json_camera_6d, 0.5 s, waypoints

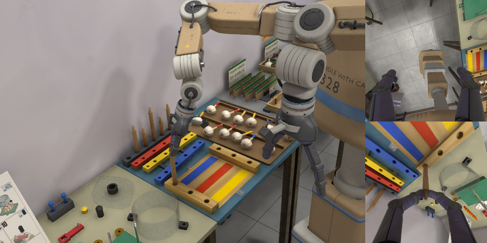R -35 96 1363, -27 83 49, 6 52 -85, 3, tips 0 -11 145, 0 9 145. L 224 100 852, 8 84 54, -56 -41 72, 126, tips 0 75 146, 0 -74 147. Base. Camera 994, -8 -84 -54
{"right": {"position": [-0.035, 0.096, 1.363], "rotation": [0.961, 0.199, 0.190, 0.060, 0.523, -0.850], "gripper": 0.003, "thumb": [0.000, -0.011, 0.145], "index": [0.000, 0.009, 0.145]}, "left": {"position": [0.224, 0.100, 0.852], "rotation": [-0.825, 0.363, -0.434, -0.560, -0.413, 0.719], "gripper": 0.126, "thumb": [0.000, 0.075, 0.146], "index": [0.000, -0.074, 0.147]}, "base": [0.000, 0.000, 0.000]}

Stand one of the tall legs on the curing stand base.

{"right": {"position": [-0.036, 0.089, 1.358], "rotation": [0.964, 0.189, 0.187, 0.060, 0.528, -0.847], "gripper": 0.000, "thumb": [0.000, -0.012, 0.145], "index": [0.000, 0.010, 0.145]}, "left": {"position": [0.222, 0.100, 0.853], "rotation": [-0.825, 0.362, -0.434, -0.560, -0.413, 0.718], "gripper": 0.126, "thumb": [0.000, 0.075, 0.146], "index": [0.000, -0.074, 0.147]}, "base": [0.000, 0.000, 0.000]}
